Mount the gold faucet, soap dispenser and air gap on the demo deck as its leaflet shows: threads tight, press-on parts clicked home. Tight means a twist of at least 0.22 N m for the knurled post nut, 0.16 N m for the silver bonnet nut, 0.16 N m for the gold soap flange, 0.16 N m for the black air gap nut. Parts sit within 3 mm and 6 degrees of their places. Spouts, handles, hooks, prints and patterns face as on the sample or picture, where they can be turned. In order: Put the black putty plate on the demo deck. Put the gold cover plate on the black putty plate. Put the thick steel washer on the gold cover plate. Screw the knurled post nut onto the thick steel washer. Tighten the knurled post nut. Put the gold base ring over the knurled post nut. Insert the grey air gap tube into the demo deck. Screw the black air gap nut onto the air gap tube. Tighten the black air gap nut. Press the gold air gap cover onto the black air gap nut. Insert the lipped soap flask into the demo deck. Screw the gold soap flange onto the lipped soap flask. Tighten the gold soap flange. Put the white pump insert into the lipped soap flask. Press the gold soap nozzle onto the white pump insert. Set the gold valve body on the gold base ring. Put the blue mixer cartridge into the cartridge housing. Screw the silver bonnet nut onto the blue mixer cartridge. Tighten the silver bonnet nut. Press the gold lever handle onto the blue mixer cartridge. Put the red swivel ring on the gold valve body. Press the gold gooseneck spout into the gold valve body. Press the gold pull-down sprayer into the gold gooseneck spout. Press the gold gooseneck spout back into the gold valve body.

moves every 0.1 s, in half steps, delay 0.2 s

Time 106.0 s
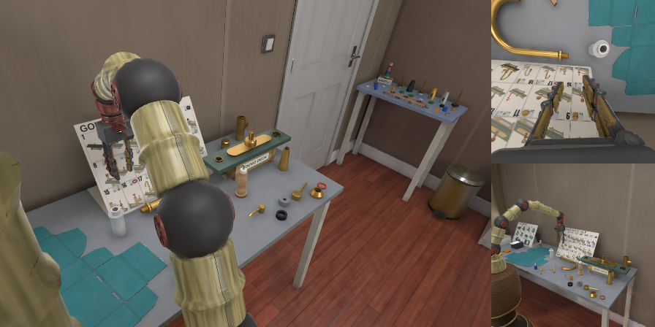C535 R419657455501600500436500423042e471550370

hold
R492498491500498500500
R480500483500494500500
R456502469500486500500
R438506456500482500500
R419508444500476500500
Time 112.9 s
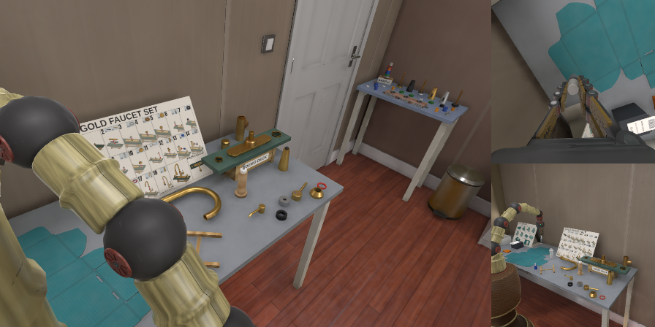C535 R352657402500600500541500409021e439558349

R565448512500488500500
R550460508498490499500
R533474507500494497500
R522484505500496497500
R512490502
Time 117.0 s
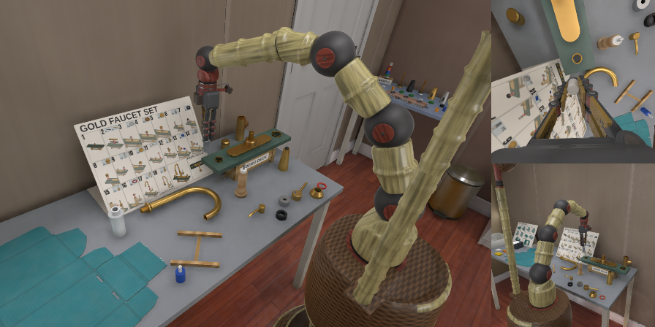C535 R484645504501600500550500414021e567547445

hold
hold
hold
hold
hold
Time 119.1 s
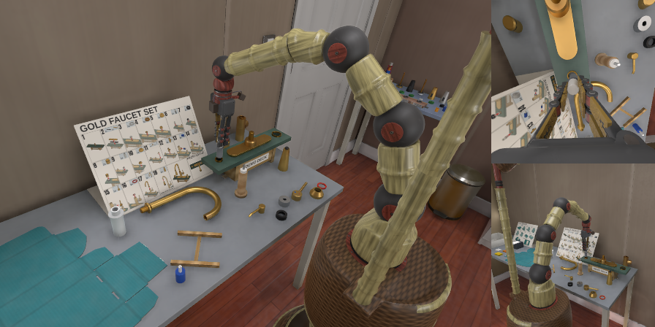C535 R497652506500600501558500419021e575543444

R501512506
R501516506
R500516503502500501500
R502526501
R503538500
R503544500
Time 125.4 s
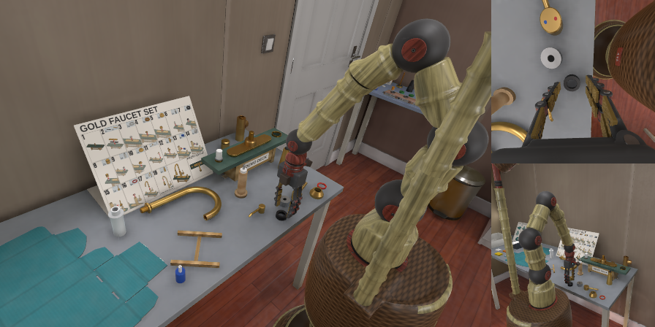C535 R561689458501600500569499427057e605533421

R497514497
R494526498
R496530499502500501478
R498526499
R501516498
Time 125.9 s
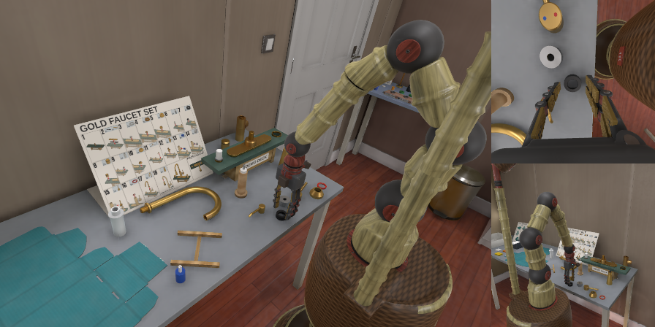C535 R559694458501600500569499428057e601535424

hold
hold
hold
R502498501500500500489
hold
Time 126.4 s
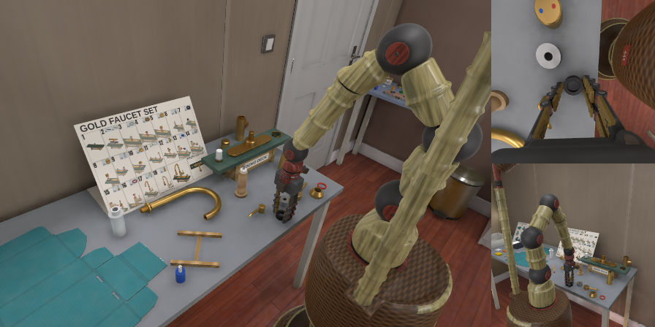C535 R559697458501600501569500427041e600536425

hold
hold
hold
hold
hold
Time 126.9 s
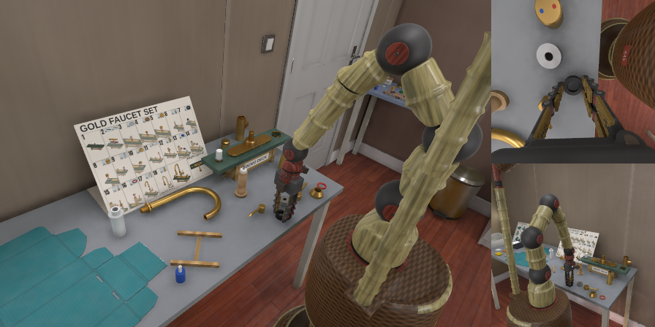C535 R559697458501600501569500427040e600536425

hold
R503486500
R502470501
R492446509500496500500
R480428517500494500500
R459418536500490500500
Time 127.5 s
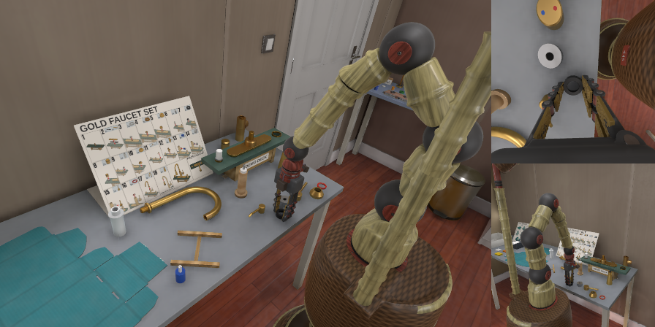C535 R559692459501600501570500428040e603534423

R446418549500486500500
R439418558500484500500
R440418557500484500500
R443414554502484501500
R442414551502484501500
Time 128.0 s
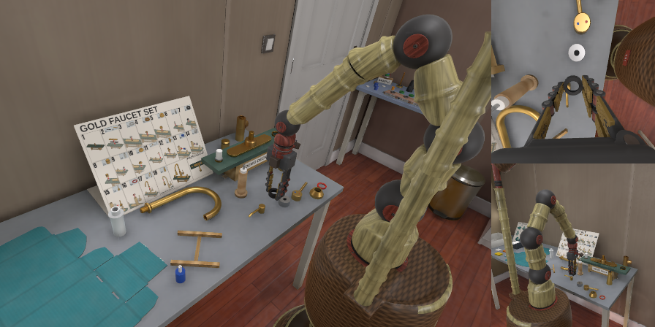C535 R546671471501600501577500437040e605530422

R438418553500484503500
R430432556499482502500
R419450560500482500500
R409466562500482500500
R406474563502482501500
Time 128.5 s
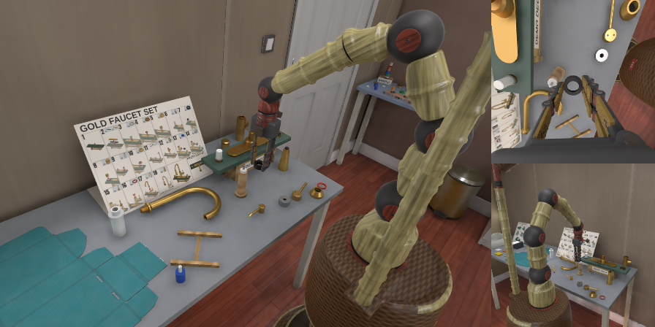C535 R531654484500600501585500448040e598530427

R408478561500484503500
R413488555500484503500
R418502552500486503500
R433518543502488501500
R449524533502490501500
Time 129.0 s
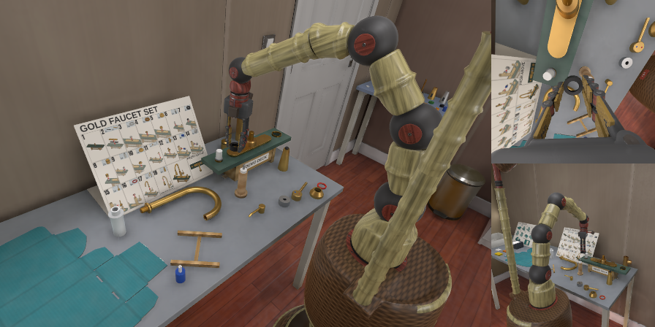C535 R507650499501600500592499461040e581539440

R469522521
R483512512500496503500
R495504503
hold
hold
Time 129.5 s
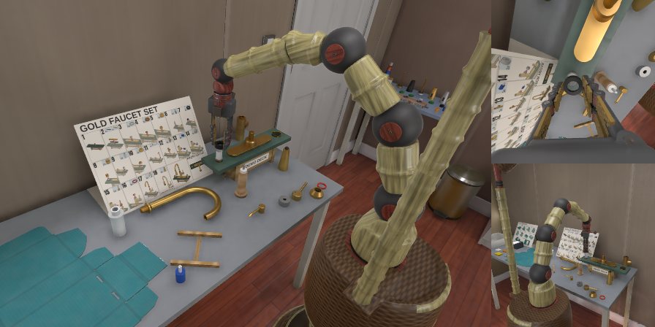C535 R497655506501600500594499467040e573545446

hold
hold
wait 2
R503504500
R502514501
R502526501
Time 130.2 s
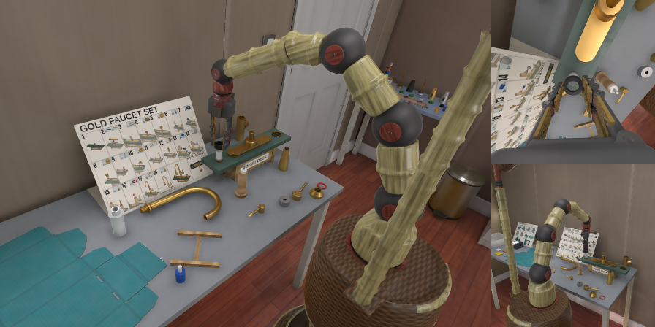C535 R496655506500600500594500467040e573545446

R502530501
R506530499
R504526498
R504528498
R503536500
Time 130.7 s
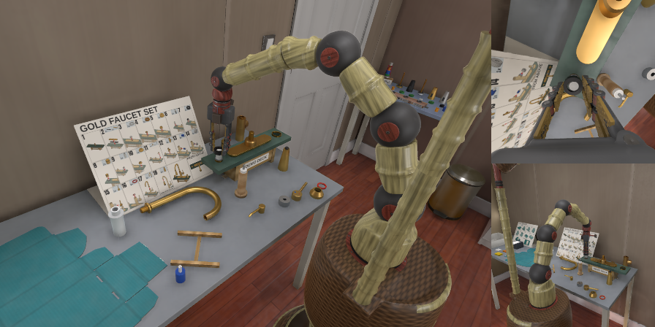C535 R496663506500600500594500467040e572547447

R502532501
R502516501
R503508500
R503508500
hold
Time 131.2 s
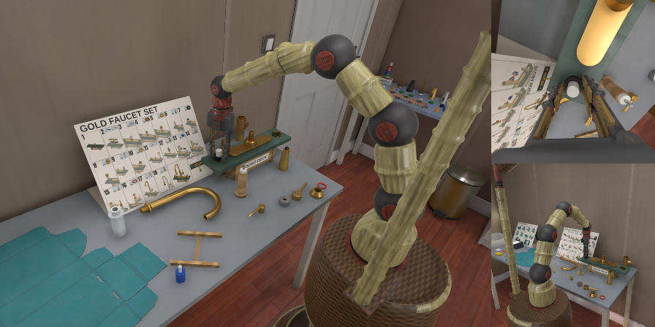C535 R496669506501600500594500467039e570549449

hold
hold
R502500501500526500500
R502500501500552500500
R502500501500582500500
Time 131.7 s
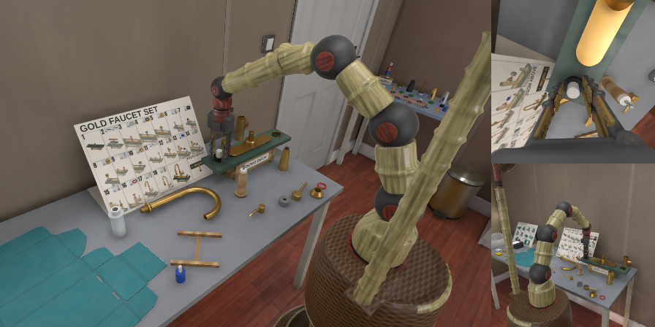C535 R497670506501600500590499457039e569550449

R502500501500600500500
R502500501500610500500
R500500503500614500500
R500500503500614500500
R500500503500614500500
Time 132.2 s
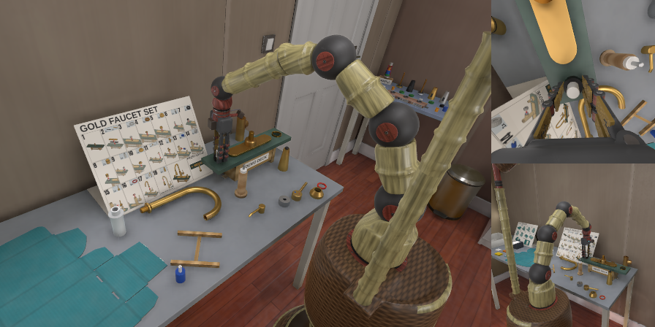C535 R497670506501600500533500406039e569550449

R500500503500614500500
R500500503500614500500
R500500503500614500500
R500500503500614500500
R500498503502614501500
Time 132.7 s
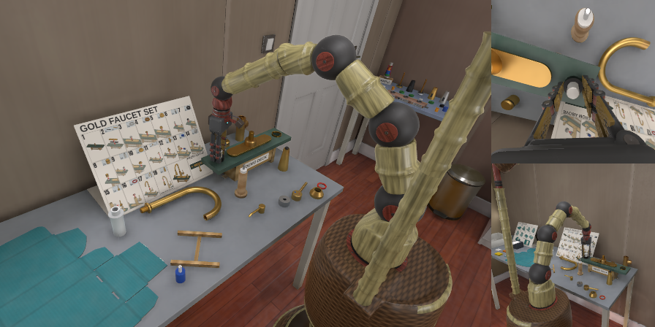C535 R497670506501600500439501421039e569550449

R500498503502614501500
R502498504502614501500
R502498504502614501500
R502498504502614501500
R502498504502614501500
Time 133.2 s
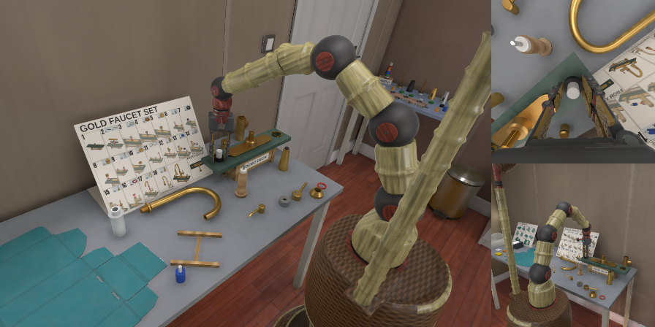C535 R497670506501600500400501508039e569550449

R502498504501614498500
R502498504501614498500
R502498504500612500500
R503498503500612500500
R503498503501614498500
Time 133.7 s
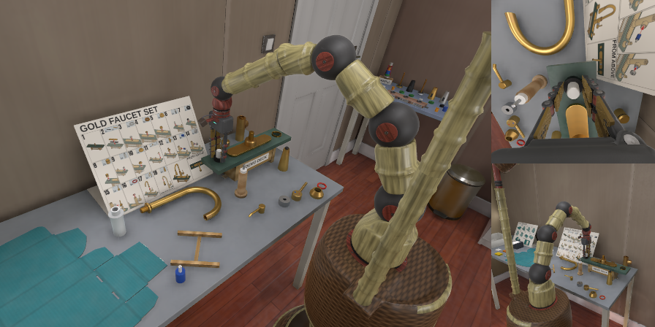C535 R496670506500600500460500592039e569550449

R503498503501612498510
R503498503500594500509
R503498503500568500500
R503498503500516500500
R503496500500466500500
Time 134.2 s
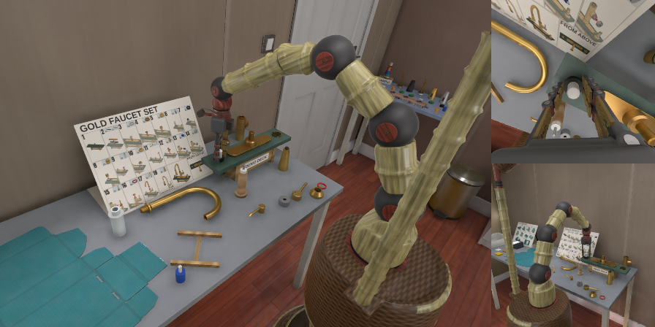C535 R496670506501600500534500594042e569550449

R504494498500422500500
R504494498500398500500
R503496500500386500500
R503496500500384500500
R503496500500384500500
